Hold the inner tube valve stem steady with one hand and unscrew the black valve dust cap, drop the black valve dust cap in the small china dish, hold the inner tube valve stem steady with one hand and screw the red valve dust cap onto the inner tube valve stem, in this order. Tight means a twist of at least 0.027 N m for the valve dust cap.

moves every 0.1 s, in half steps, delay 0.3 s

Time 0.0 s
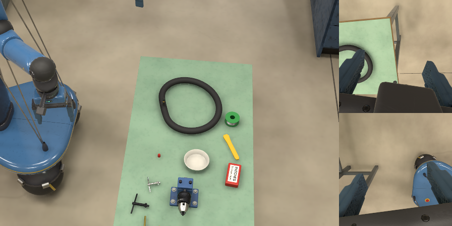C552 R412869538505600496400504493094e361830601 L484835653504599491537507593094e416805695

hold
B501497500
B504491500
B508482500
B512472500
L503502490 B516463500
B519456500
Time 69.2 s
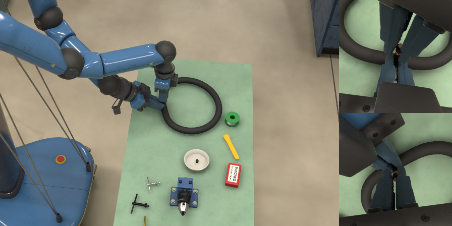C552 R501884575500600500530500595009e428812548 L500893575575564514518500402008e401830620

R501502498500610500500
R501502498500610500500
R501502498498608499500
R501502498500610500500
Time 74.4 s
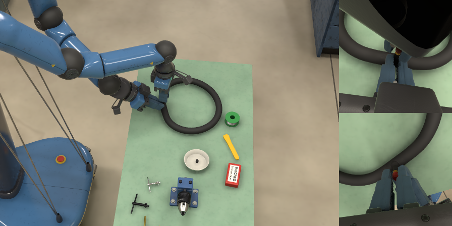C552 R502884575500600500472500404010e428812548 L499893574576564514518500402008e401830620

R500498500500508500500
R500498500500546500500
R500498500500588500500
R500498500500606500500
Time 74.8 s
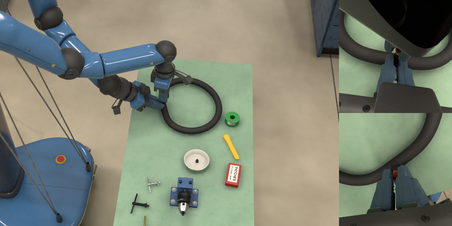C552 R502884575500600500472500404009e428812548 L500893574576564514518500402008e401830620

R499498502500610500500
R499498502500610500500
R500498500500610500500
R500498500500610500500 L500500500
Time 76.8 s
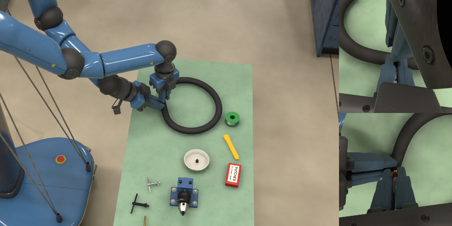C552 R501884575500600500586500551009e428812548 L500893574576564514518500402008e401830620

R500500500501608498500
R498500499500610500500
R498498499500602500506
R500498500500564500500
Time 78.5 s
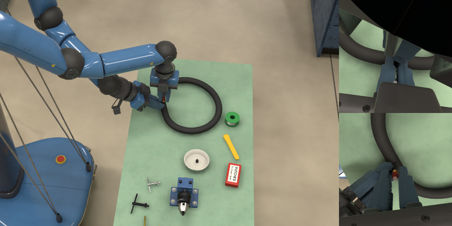C552 R502884575500600500600500496015e428812548 L499893575576564514518500402008e401830620

R499498502500390500500
R500500500500390500500
R500500500500390500500
R500500500500390500500
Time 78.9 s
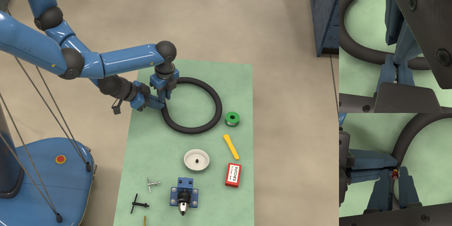C552 R502884575500600500570500572015e428812548 L500893575576564514518500402008e401830620

R500500500500392500500
R500500500498392499500
R500498500498390499500
R500500500500390500500
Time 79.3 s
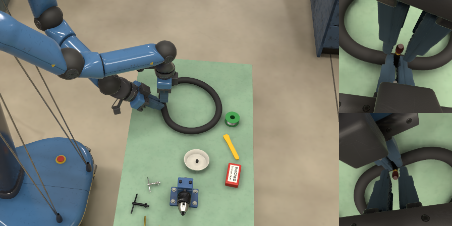C552 R502884575500600500493500600015e428812548 L500893575576564514518500402008e401830620

R500500500500390500500
R500500500500390500500
R500500500499390502500
R500498500500390500500
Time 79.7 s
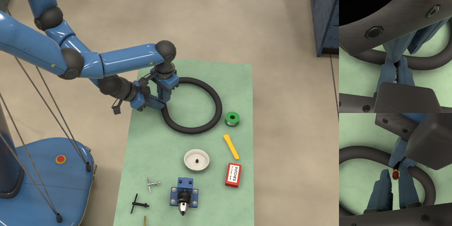C552 R502884575500600500422500562015e427812548 L500893575576564514518500402008e401830620

R500498500500390500500
R498500499500392500500
R500500500500390500500
R500500500500390500500
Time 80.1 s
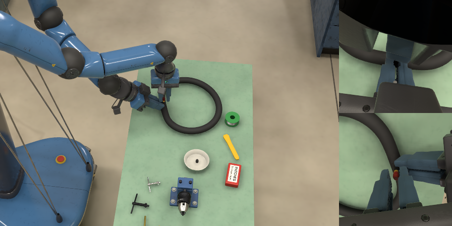C552 R502884575500600500401500483015e428812548 L500893575576564514518500402008e401830620

R500498500500398500500
R499500502500438500500
R499500502500478500500
hold
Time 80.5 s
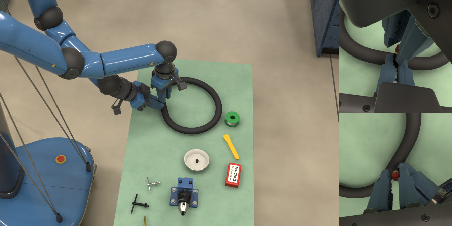C552 R502884575500600500446500416015e428812548 L500893575576564514518500402008e401830620

R500498500500500500495
hold
hold
hold
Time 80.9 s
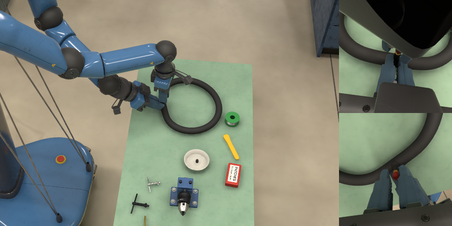C552 R502884575500600500472500404015e428812548 L500893575576564514518500402008e401830620

R500500500500500500497
hold
R500500500501508498500
R500500500501546498500
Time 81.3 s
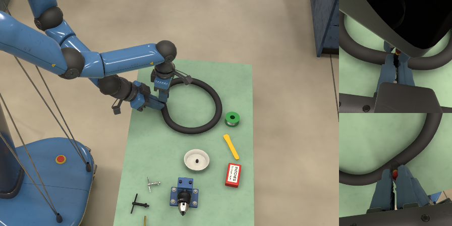C552 R502884575500600500472500404010e428812548 L500893575576564514518500402008e401830620

R500500500500588500500
R500500500500606500500
R500500500500610500500
R500500500500610500500
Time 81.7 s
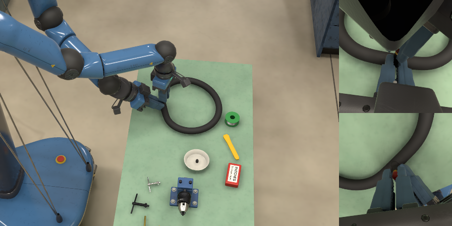C552 R502884575500600500450500414009e427812548 L500893575576564514518500402008e401830620

R500500500500610500500
R500500500500610500500
R500500500500610500500
R500500500500610500500
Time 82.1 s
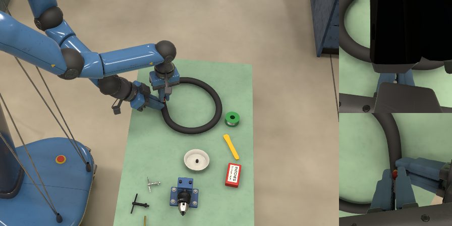C552 R502884575500600500402500479009e427812548 L500893575576564514518500402008e401830620

R500500500500610500500
R500500500500610500500
R500500500500610500500
R500500500501610498500
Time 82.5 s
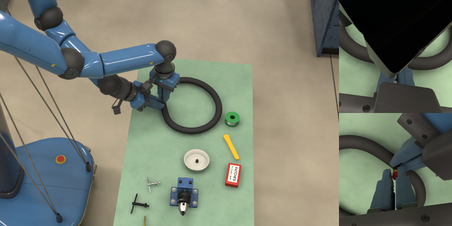C552 R502884575500600500419500559009e427812548 L500893575576564514518500402008e401830620

R500500500501610498500
R500500500500610500500
R500500500502610501500
R500500500501608498500
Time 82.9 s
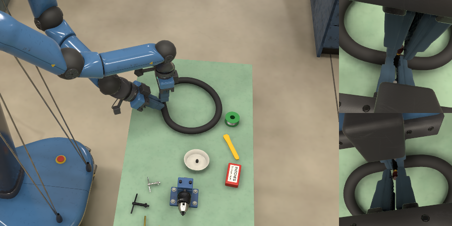C552 R502884575500600500489500599009e427812548 L500893575576564514518500402008e401830620

R500500500501610498500
R500500500500610500500
R500500500500610500500
R500500500500610500500
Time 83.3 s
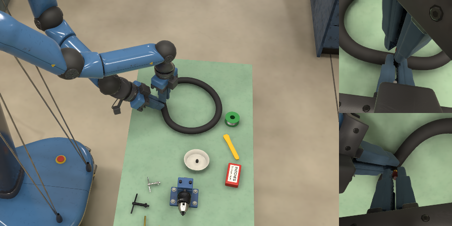C552 R502884575500600500566500575009e427812548 L500893575576564514518500402008e401830620

R500500500500610500500
R500500500501610498500
R500500500501608498500
R500500500500610500500
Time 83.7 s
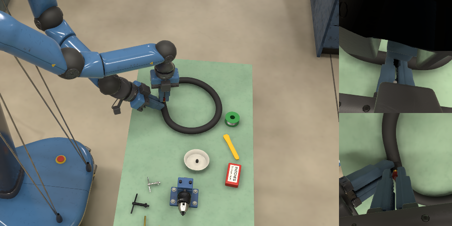C552 R502884575500600500600500501009e428812548 L500893575576564514518500402008e401830620

R500500500500602500506
R500500500500564500500
hold
hold
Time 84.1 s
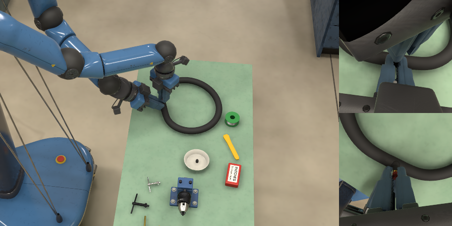C552 R502884575500600500568500427009e428812548 L500893575576564514518500402008e401830620

hold
hold
R500500500500454500500
R500500500500408500500
R500498500500392500500
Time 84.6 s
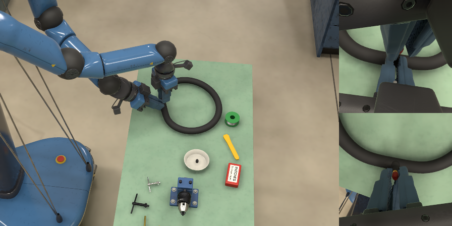C552 R502884575500600500554500416015e428812548 L500893575576564514518500402008e401830620

R500498500500390500500
R500500500500390500500
R500500500500390500500
R500500500500390500500
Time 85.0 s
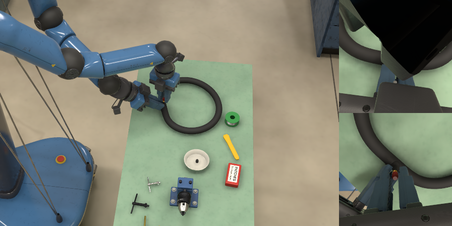C552 R502884575500600500594500466015e428812548 L500893575576564514518500402008e401830620

R500500500500390500500
R498500499500390500500
R500498500500390500500
R500498500500390500500
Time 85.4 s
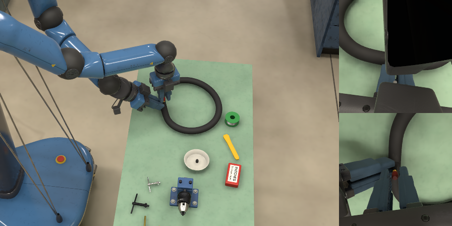C552 R502884575500600500588500547015e428812548 L500893575576564514518500402008e401830620

R499500502500392500500
R499500502500392500500
R500500500500390500500
R500500500498390499500
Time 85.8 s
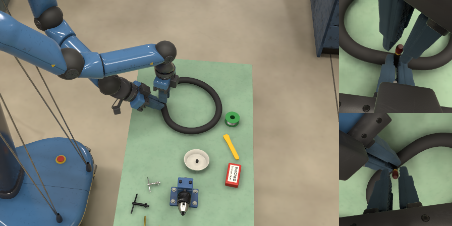C552 R502884575500600500524500597015e428812548 L500893575576564514518500402008e401830620

R500500500498390499500
R500498500499390502500
R500498500499390502500
R500500500500390500500
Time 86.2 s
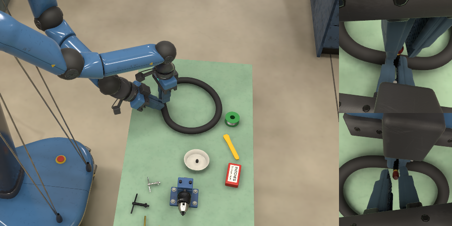C552 R502884575501600500445500583015e427812548 L500893575576564514518500402008e401830620

R498500499500390500500
R500500500500390500500
R500500500500390500500
R500498500500392500500
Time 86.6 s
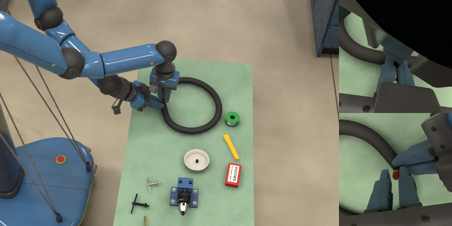C552 R502884575500600500401500515015e428812548 L500893575576564514518500402008e401830620

R500498500500390500500
R500500500500390500500
R500500500500398500500
R500500500500436500500
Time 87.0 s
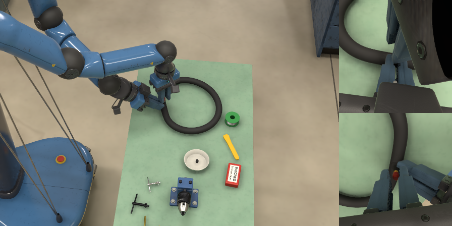C552 R502884575500600500423500437015e428812548 L500893575576564514518500402008e401830620

hold
hold
R499498502500500500495
hold
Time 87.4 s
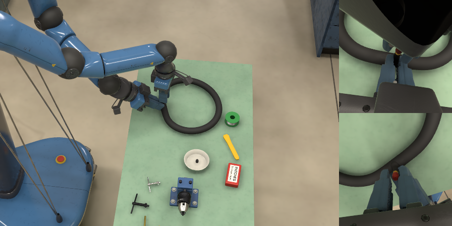C552 R502884575500600500472500404015e428812548 L500893575576564514518500402008e401830620

hold
hold
R500500500500500500497
hold
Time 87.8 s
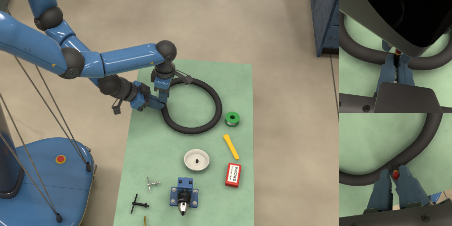C552 R502884575500600500472500404014e428812548 L500893575576564514518500402008e401830620

R500500500501508498500
R500500500501546498500
R500500500500588500500
R500500500500606500500
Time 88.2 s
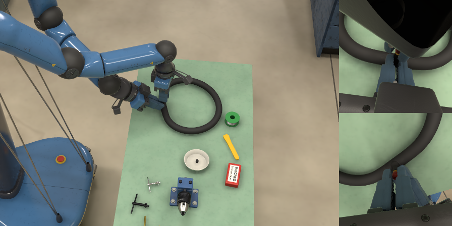C552 R502884575500600500471500404009e428812548 L500893575576564514518500402008e401830620

R500500500500610500500
R500500500500610500500
R500500500500610500500
R500500500500610500500
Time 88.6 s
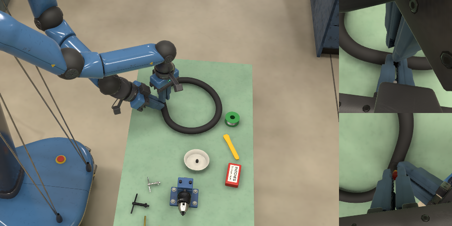C552 R502884575500600500419500441009e427812548 L500893575576564514518500402008e401830620

R500500500500610500500
R500500500501610498500
R500500500501610498500
R500500500500610500500
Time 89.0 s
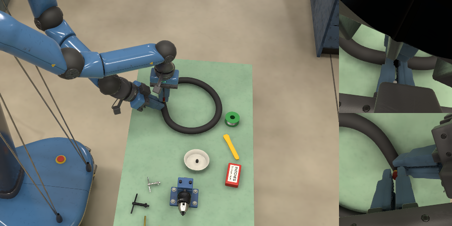C552 R502884575500600500402500521009e428812548 L500893575576564514518500402008e401830620

R500500500500610500500
R500500500500610500500
R500500500500608500500
R500500500501610498500
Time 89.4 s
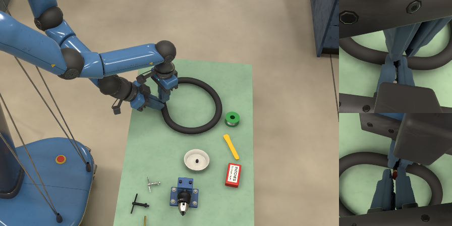C552 R501884575500600500450500586009e427812548 L500893575576564514518500402008e401830620

R500500500501610498500
R501500498502610501500
R501500498502610501500
R501500498500610500500
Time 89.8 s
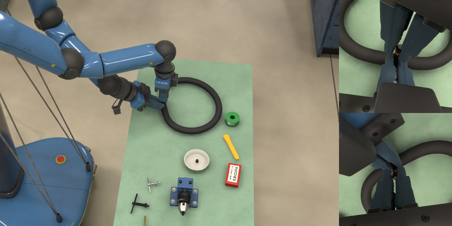C552 R501884575500600500530500595009e427812548 L500893575576564514518500402008e401830620

R500500500498610499500
R500500500498610499500
R500500500501610498500
R500500500501610498500
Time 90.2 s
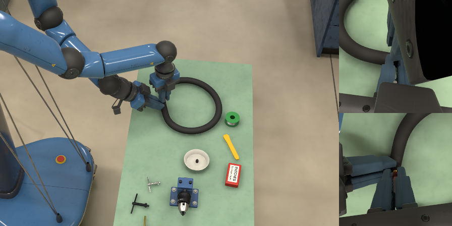C552 R502884575499600500591500542009e428812548 L500893575576564514518500402008e401830620

R500500500500610500500
R500500500500608500500
R500500500500600500506
R500500500500564500500
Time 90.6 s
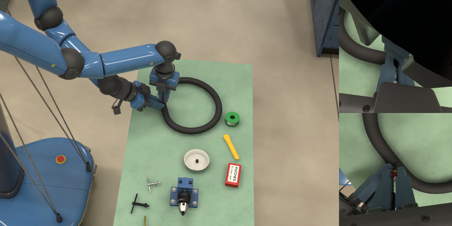C552 R502884575500600500592500460009e428812548 L500893575576564514518500402008e401830620

hold
hold
hold
R500500500500500500500
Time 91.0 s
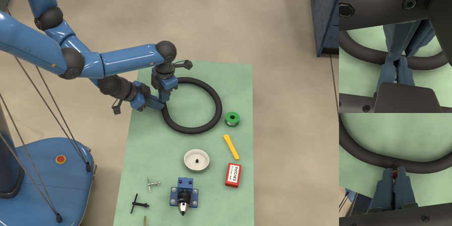C552 R502884575500600500554500416009e428812548 L500893575576564514518500402008e401830620

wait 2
R500498500500454500500
R500498500500408500500
R500500500500392500500
R500500500500390500500
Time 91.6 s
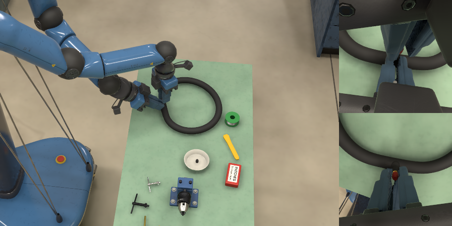C552 R502885575500600500554500416015e428812548 L500893575576564514518500402008e401830620

R500500500500390500500
R499500502500390500500
R499500502500390500500
R500498500500390500500
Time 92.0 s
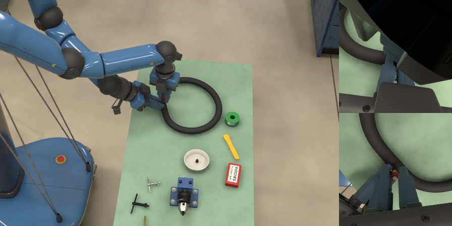C552 R502885575500600500597500476015e428812548 L500893575576564514518500402008e401830620

R500498500500390500500
R498500499500390500500
R498500499500390500500
R500500500500390500500
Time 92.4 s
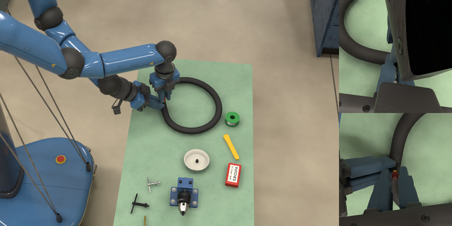C552 R502884575500600500583500556015e428812548 L500893575576564514518500402008e401830620

R500500500500390500500
R500500500500392500500
R500500500500392500500
R500498500500390500500
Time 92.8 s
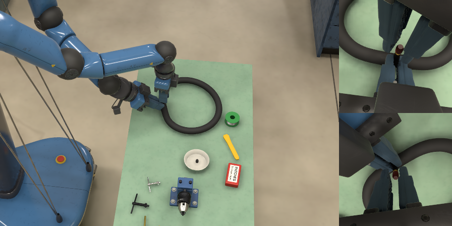C552 R502885575500600500514500599015e427812548 L500893575576564514518500402008e401830620

R500498500498390499500
R500500500498390499500
R499500502500390500500
R500498500500390500500
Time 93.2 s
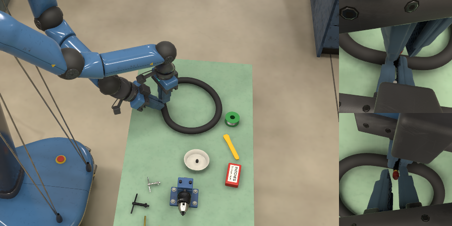C552 R502885575500600500436500577015e428812548 L500893575576564514518500402008e401830620

R500500500500390500500
R500500500500390500500
R500500500498390499500
R500500500498390499500
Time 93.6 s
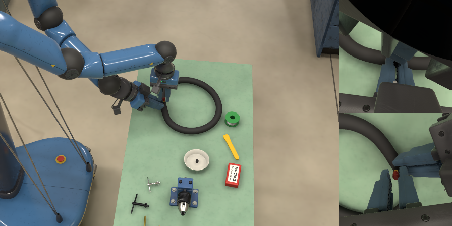C552 R502884575500600500400500505015e428812548 L500893575576564514518500402008e401830620

R499500502500390500500
R500498500500400500500
R500498500500438500500
R498500499500478500500
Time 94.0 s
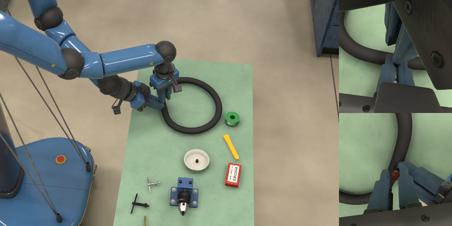C552 R502885575500600500430500429015e428812548 L500893575576564514518500402008e401830620

hold
R500500500500500500495
hold
hold
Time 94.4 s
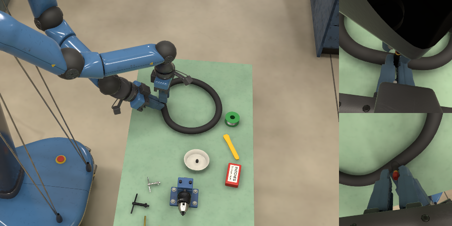C552 R502884575500600500472500404015e427812548 L500893575576564514518500402008e401830620

hold
hold
R500500500500500500497
hold
hold
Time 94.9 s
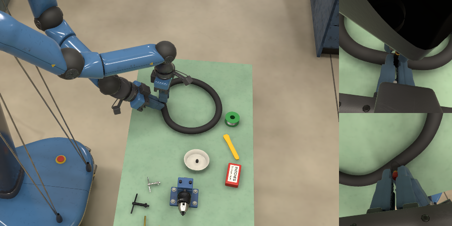C552 R502885575500600500472500404010e428812548 L500893575576564514518500402008e401830620

R500500500500508500500
R500500500500546500500
R500500500500588500500
R500500500500606500500
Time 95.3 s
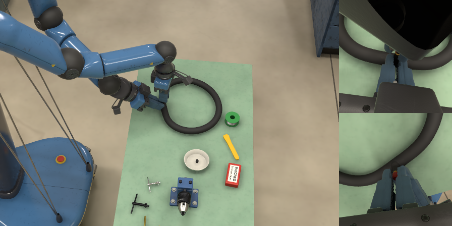C552 R502885575500600500472500404009e428812548 L500893575576564514518500402008e401830620

R500500500500610500500
R500500500500610500500
R500500500500610500500
R500500500500610500500
